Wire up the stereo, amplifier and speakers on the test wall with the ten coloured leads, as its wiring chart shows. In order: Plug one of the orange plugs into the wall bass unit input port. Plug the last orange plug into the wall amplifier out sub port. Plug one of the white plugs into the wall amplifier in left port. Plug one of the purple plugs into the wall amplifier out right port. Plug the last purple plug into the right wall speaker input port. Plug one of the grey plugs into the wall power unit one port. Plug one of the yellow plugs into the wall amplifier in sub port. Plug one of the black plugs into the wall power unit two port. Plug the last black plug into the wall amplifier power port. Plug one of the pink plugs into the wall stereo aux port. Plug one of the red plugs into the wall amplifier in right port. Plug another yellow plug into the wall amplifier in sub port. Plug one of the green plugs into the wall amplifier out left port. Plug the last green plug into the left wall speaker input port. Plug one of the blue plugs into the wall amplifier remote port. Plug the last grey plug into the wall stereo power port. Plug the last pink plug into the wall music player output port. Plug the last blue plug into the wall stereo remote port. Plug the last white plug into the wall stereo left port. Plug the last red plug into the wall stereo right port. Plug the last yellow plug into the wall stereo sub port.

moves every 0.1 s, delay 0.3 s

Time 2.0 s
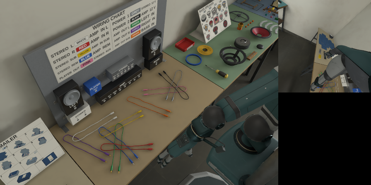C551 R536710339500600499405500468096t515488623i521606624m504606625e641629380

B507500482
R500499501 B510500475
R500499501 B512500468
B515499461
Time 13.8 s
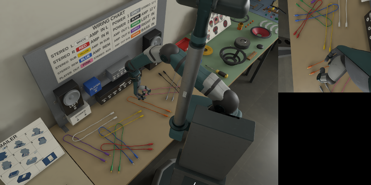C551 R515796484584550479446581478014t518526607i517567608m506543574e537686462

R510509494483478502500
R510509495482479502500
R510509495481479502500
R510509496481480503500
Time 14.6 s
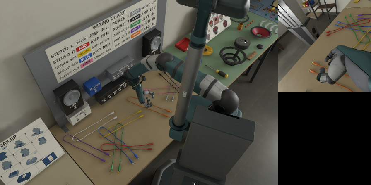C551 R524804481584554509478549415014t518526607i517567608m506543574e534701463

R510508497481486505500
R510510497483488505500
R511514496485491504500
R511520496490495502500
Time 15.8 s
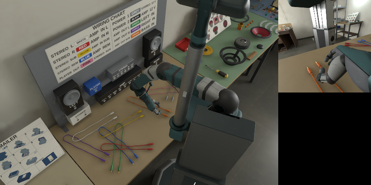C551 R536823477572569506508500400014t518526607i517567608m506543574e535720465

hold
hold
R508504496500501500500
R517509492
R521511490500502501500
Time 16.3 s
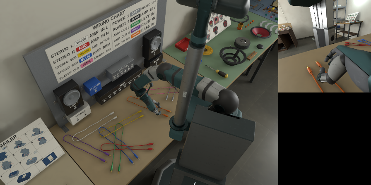C551 R536824477572569506508500400014t518526607i517567608m506543574e535721465

R520512490
R515513493
R509514497499501500500
R504512499
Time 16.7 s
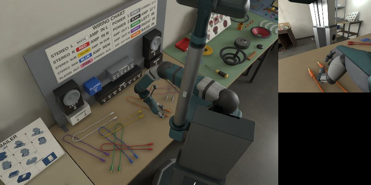C551 R543828473572569504506501400014t518526607i517567608m506543574e536719467

R501508499
R500506499
R500506499
hold
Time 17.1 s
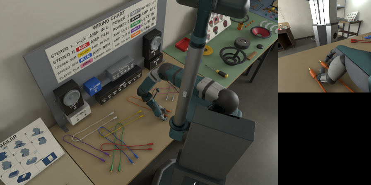C551 R547833472572569503505500400014t518526607i517567608m506543574e538723468

Rt499500500i499501500
Rt498500500
R500503500i499501501
hold
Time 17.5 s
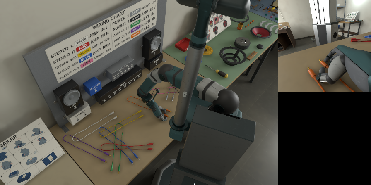C551 R547835472572569503505499400014t518526606i518567607m506543574e538725467

hold
R500502500t497500501i498501502
R500501500t499505500i500496501
hold
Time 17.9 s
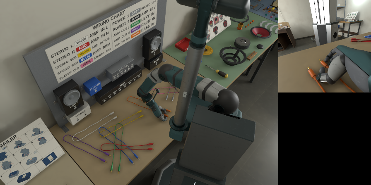C551 R547835472572569503505499400014t518526606i518567607m506543574e538725467

Ri501495500
Ri500495500
Ri500495500
Rt499502500i500495500
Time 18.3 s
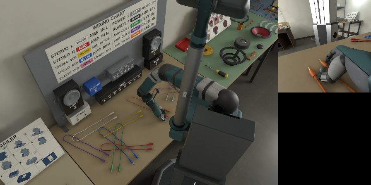C551 R547834472572569503505499400009t518530606i518564608m506543574e538724468

Rt500503500i501496500
Rt500503500i501496500
Rt500499500i500499500
Rt499503498i500496498m500500498
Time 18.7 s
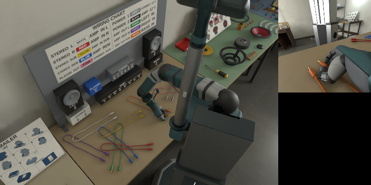C551 R547835472572569503505500400004t518532606i518559607m506543574e538724468

Rt500508496i501493495m500500497
Rt501511495i502491495m500500497
R500500500m500500497
R500498500t501511496i502490496m500500497
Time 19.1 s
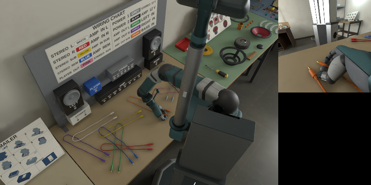C551 R547835472572569503505500400002t518533606i519557607m506543573e538724467

R500495500i501490495m500500497
R500492500t500508497i500491495m500500497
R500489500t500505498i499494496m500500497
R500486500t501504498i501495497m500500497
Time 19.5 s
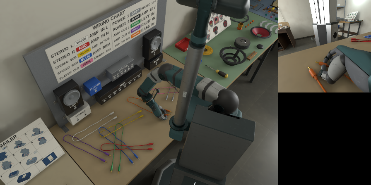C551 R547834472572569503505500400000t518535605i520557608m506544570e538724468

R500484500m500500497
R500483500m500500497
R500485500
R500488500
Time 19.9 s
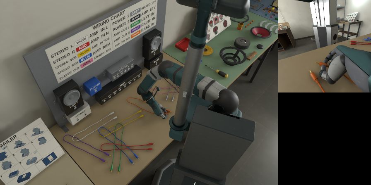C551 R547829472572569503505500400000t518535605i518557608m506544566e538719468

R500492500
hold
R500499500
hold
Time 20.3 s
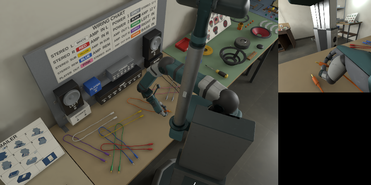C551 R547823472572569503505500400000t518535605i519557608m506544563e537712468

hold
R500500504504503499500
R500500508508507498500
R500500512511510497500
R500500515514513496500
R500500518516516496500
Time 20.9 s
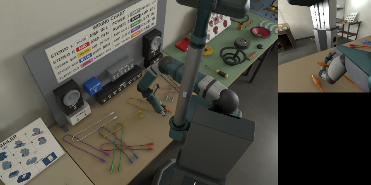C551 R547822472573569503503502400000t518535605i519557608m506544563e538711468

R500499520517518495500
R500500522517519495500
R500500522518520495500
R500499523518521495500
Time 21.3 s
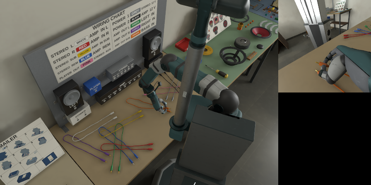C551 R547822479577564502484523404000t518535605i519557608m506544563e541710472

R500499523517522495500
R500500523516522495500
R500500523516522495500
R500499523516523496500
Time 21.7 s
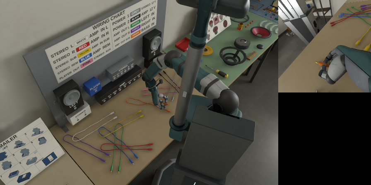C551 R547822488581558494460548422000t518535605i519557608m506544563e546708476

R501499523515523496500
R501499523515524496500t500504499m500501499
R501499523514524497500
R501498523514524497500i501494497
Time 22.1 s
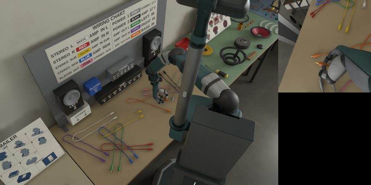C551 R547822498581555478442568454000t518535605i519557608m506544563e552706480

R502498523514525498500
R502498523513525498500t501505498
R502498523512525498500
R502499523512525499500i501495497
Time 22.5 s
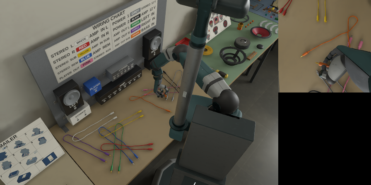C551 R547821508573557461437577493001t517535606i519557608m506545562e557703483

R502499523512525500500i501494497
R502498522512525500500t501506497i501493496
R502498522511526501500t501505498i501494497
R503498522511526501500i501495497
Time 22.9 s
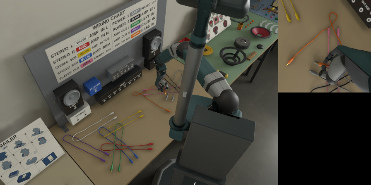C551 R547821518557563447444577531001t517535606i519556608m506545562e562701485

R503498522511526502500t501506498i501494497
R503498522511526503500t501507497i501492496
R503498522510526503500t501506498i501493497
R503498522510526504500t501507497i501492496
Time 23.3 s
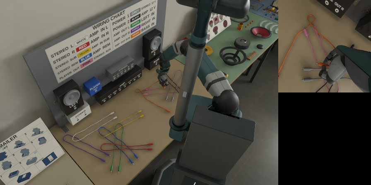C551 R548820527534573441462568563001t517535606i518556608m506545562e567697487

R504498522510526505500i501493496
R504498521510526506500t501508496i502492495
R504499520509526507500t501509496i502491495
R503498521509525507500t501510495i502490494
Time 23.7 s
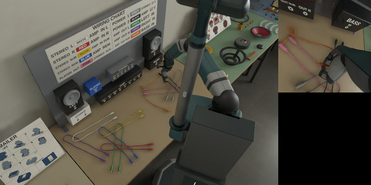C551 R548820537506583444489556582001t517535606i518556609m506545562e571694488

R503499521509525508500t502511495i502489493
R504499521509525509500t502512494i502488493
R504499521509525510500
R503500521509525511500
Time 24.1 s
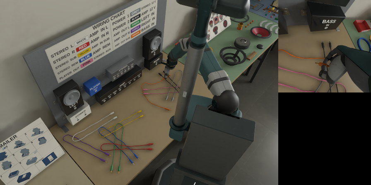C551 R548820547478589460518544588000t517535606i519556609m506545562e575692488

R503500521508524512500
R503500520508522512500
R503500518507520512500
R502501517506518512500
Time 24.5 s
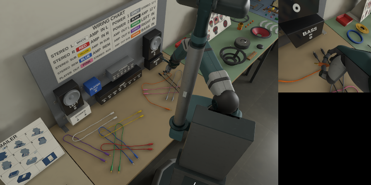C551 R548819558454587484545538581000t517535606i522556609m506545562e577693489

R500502517506515511500
R495504518505511508500
R490506519503506506500
R487507518t503511494
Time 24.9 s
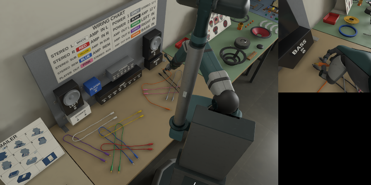C551 R548819567438578510561540568000t517535606i523556609m506545562e578696490

R488507515t503512494i499488492
R491505510
R494503506501499500500
R497501503t502509496i502492495
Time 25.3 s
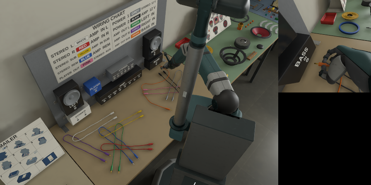C551 R544821575433571521565543563000t517535606i523556609m506545562e577704491

R499500502t501506498i501495497
hold
R500500500i501494497
hold
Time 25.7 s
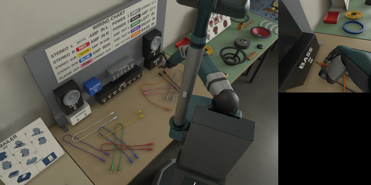C551 R541823578432571520564543564000t518535606i518556609m506545562e575709491

R500500500
hold
hold
R498500501500499499500
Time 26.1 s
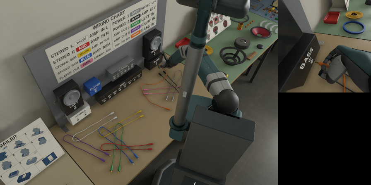C551 R541823579432571520564543564000t518536606i518557609m506545562e575709491

R496499503500498499500
R496500503
R496500503
R497500503
R497499504
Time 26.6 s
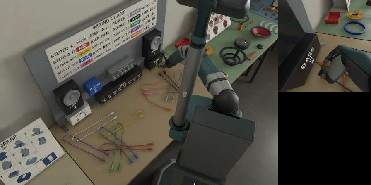C551 R540823579433571519563542565000t518536606i518557609m506545562e575710491

R497499504
R497500503499500500500
R498500502
Rt501506497
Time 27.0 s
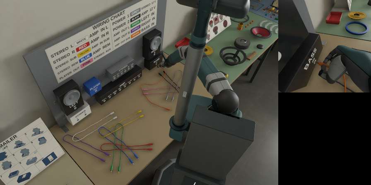C551 R538823581432571519563542565000t518536606i518557609m506545562e575712491

Rt501507496i502492495
Rt501508496i502491495
Rt502512494i503487492m500500501
R499499501t502518489i503482487
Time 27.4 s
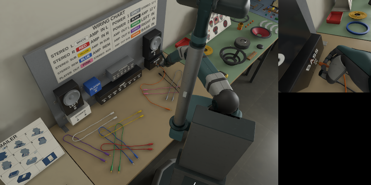C551 R538823582432571518563543565000t518536606i518557609m506545562e574713491

R498499502t503520487i505480485
R496498504
R495497506t503520487
R495498507m500500499
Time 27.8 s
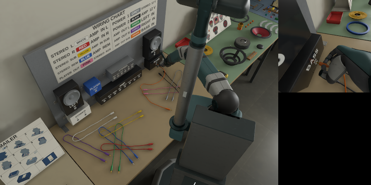C551 R538823582432571518563543565000t518536606i518557609m506545563e574713491

R495498507
R495499507
R494499507
R493499507501500501500
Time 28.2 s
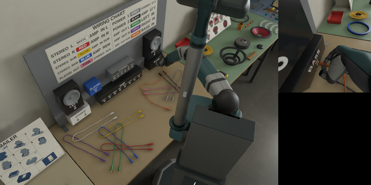C551 R537823583432571518563543565000t517536606i518557609m506545563e574714491

R492498507
R493497507
R493496507
R494497507
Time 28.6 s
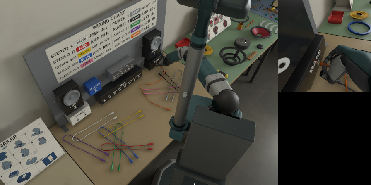C551 R536823584432571518563544565000t515536605i518557609m506545562e574716491

hold
hold
hold
R499498502
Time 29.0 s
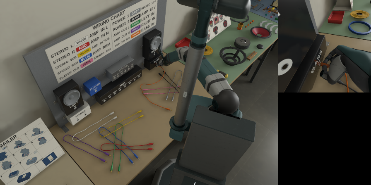C551 R535823584432571518563544564000t515536605i518557609m506545562e574717490

R500499500t505517490i504481487
R501499499500500500500t505516491i504483488
R501499499t504514492i504484490
R500499500t503514492i503485490
Rt502510495i502489493
